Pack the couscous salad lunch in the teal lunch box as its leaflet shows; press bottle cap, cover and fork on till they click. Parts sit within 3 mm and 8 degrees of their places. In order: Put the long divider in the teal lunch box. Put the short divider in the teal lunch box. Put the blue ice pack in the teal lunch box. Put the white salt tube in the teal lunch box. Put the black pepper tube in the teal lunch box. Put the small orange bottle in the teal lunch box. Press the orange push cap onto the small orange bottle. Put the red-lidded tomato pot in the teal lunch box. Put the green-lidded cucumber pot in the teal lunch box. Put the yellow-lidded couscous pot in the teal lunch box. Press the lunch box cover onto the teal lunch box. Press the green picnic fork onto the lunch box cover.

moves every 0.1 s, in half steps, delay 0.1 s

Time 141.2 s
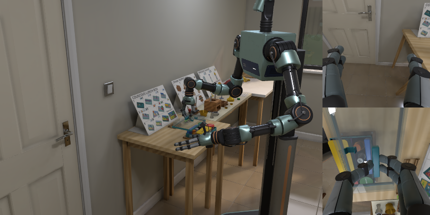C518 R547671733497600502414496551007t500487645i512512646m488512647e623627747 L531648577417532545549504587126t500575645i512426647m488426647e656613568

R593506516
R570516512500500500500
R547522509
R525516506
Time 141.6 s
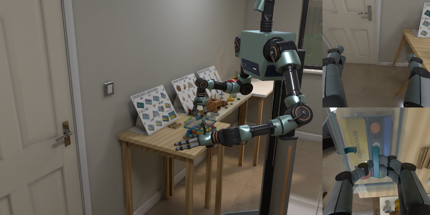C518 R565674736496600502414496551007t500487645i512512646m488512647e641624755 L531648577417532545549504587126t500575645i512426647m488426647e655613568

hold
hold
hold
R500506503501500502500
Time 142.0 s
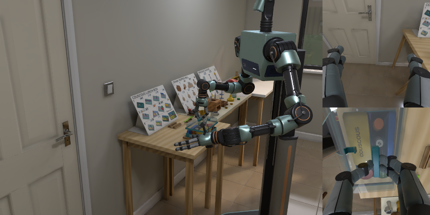C518 R566675736497600502414496551007t500487645i512512646m488512647e645623756 L531648577417532545549504587126t500575645i512426647m488426647e655614569

R499514506
R501518504
R501520502
R503522500
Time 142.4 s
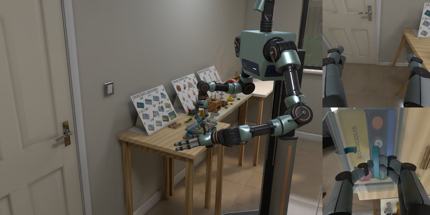C518 R566678737496600503414495551007t500487645i512512646m488512647e645624756 L531648577417532545549504587126t500575645i512426647m488426647e655613568

R503520500
R501516502
R501512502
R501510502
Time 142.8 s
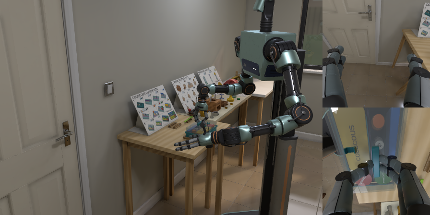C518 R566683737496600503414495551007t500487645i512512646m488512647e646624754 L531648577417532545549504587126t500575645i512426647m488426647e655613568

R503510500
hold
hold
hold
R501504502
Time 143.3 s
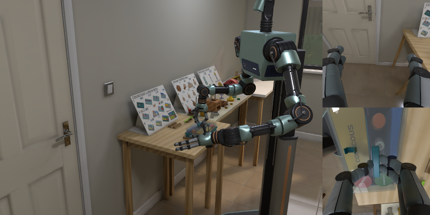C518 R566685737496600503414495551007t500487645i512512646m488512647e646624753 L531648577417532545549504587126t500575645i512426647m488426647e655613568

R501510502
R503512500
R501518502500500500500
R502522503
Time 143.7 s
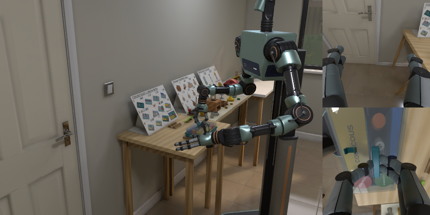C518 R566685737495600503414494551007t500488644i512512646m488512647e646624753 L531648577417532545549504587126t500575645i512426647m488426647e655613569

R502526503
R501530502
R501534502
R502534503
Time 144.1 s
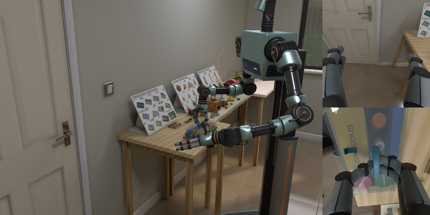C518 R566685737494600503414493551007t500488644i512512646m488512646e646624753 L532648577417532545549504587126t500575645i512426647m488426647e655613569

hold
R502524503
R502514503
R502504503
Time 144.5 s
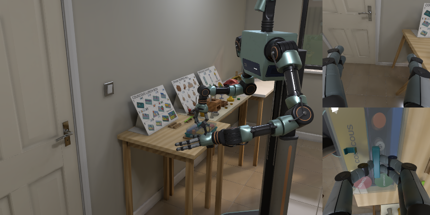C518 R566685737495600503414494551007t500488644i512512646m488512646e646624753 L532648577417532545549504587126t500575645i512426647m488426647e655614569

R502494503499500498500
R501492502
R503492500
R503492500
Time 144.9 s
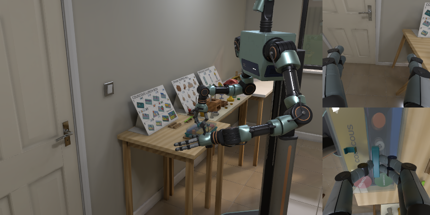C518 R566685737496600503414495551007t500487644i512512646m488512647e646624754 L531649577417532545549504587126t500575645i512426647m488426647e655614568

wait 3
Rt500517492i500487495m500486494
Rt500501500i500499500m500499500
Rt500499500i500501500m500501500
Rt500498500i500503500m500503500
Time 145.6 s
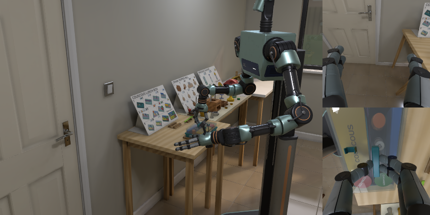C518 R566685737495600503414495551010t500486645i512513647m488513647e646624754 L531648577417532545549504587126t500575645i512426647m488426647e655613568

Rt500497499i500503499m500503499
Rt500495499i500505499m500507499
Rt500495500i500505500
Rt500497501m500504500
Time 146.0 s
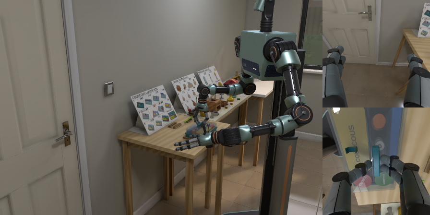C518 R566684737495600503414495551018t500482644i512517646m488517646e646624754 L531648577417532545549504587126t500575645i512426647m488426647e655613569

hold
hold
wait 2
R502472503501498504500
R500448510502496509500t500499500
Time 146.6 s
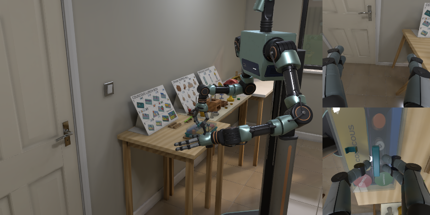C518 R566684737495600503414495551023t500480645i512520646m488520647e646624754 L531648577417532545549504587126t500575645i512426647m488426647e655613569

R490452543509492521500
R478472580516488531500
R471494603518486529500
R467512614517486522500
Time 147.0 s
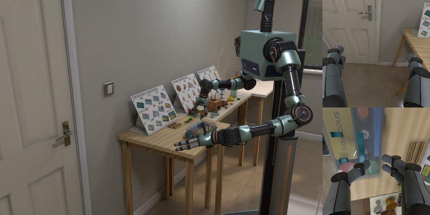C518 R562675749478597510413476543024t500479645i512520646m488520647e649618767 L531648577417532545549504587126t500575645i512426647m488426647e655613568

R466524620514490512500
R469528620511494504500
R473528619508498497500
R476528617503500490500
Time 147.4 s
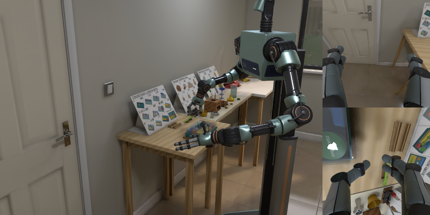C518 R555681774471594517412467535024t500479645i512520646m488520647e644603789 L531648577417532545549504587126t500575645i512426647m488426647e655614569

R481526616495506486500
R485524615489510483500
R491518593485510481500
R492516569484510482500
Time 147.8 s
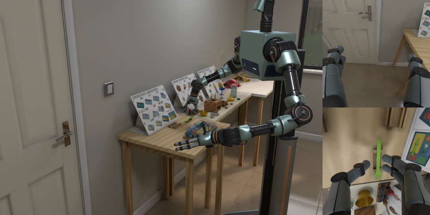C518 R551687799483598514411479540024t500479645i512520646m488520647e634595797 L531648577417532545549504587126t500575645i512426647m488426647e655613568

R496518538485508487500
R501522517488506491500
R502514503494504495500
hold
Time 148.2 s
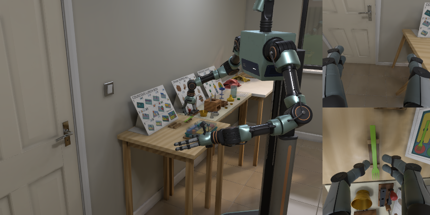C518 R550691806492600504412491547024t500479645i512520646m488520647e626598795 L531648577417532545549504587126t500575645i512426647m488426647e655613568

hold
R503498500
R503502500
R500520500
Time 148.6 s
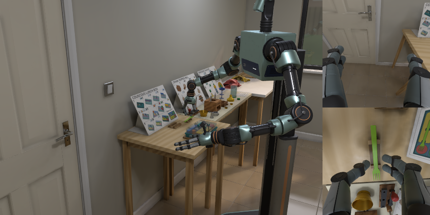C518 R550691806493600504412492547024t500479645i512520646m488520647e626599795 L531648577417532545549504587126t500575645i512426647m488426647e656613568

R498540497501498502500
R499540496
R503530498
R503514500
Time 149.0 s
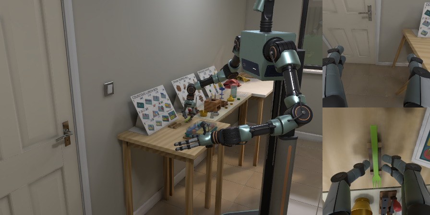C518 R550699806492600504412491546024t500479645i512520646m488520647e624604790 L531648577417532545549504587126t500575645i512426647m488426647e655613568

hold
R502498499
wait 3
R502498499
hold
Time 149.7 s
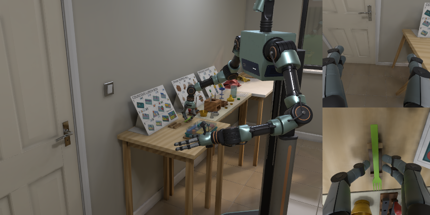C518 R550700806492600504412491546024t500479645i512520646m488520647e623605788 L531648577417532545549504587126t500575645i512426647m488426647e655613568

R502498499
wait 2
Rt500505500i500495500m500495500
hold
Rt500505500m500495500
Rt500505500i500495500m500495500
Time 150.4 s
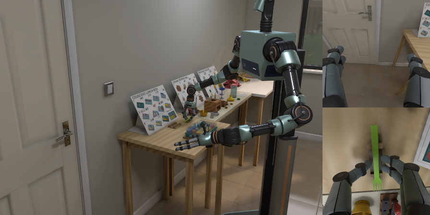C518 R550700806492600504412491546016t500483645i512516647m488516647e623605788 L531648577417532545549504587126t500575645i512426647m488426647e655613568

Rt500505500i500495500m500495500
Rt500505500i500495500m500495500
Rt500501500i500495500m500495500
Rt500509496i500493497m500493497
Rt500519490i500486493m500486493
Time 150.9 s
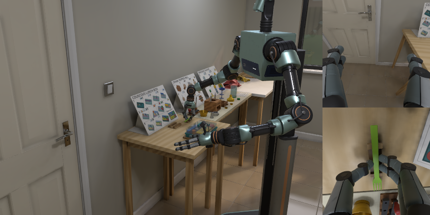C518 R550700806492600504412491546009t500486646i512512647m488512647e623605788 L531648577417532545549504587126t500575645i512426647m488426647e655613568

Rt500527485i500481490m500481490
hold
hold
R502472496502500499500i500481491m500481491
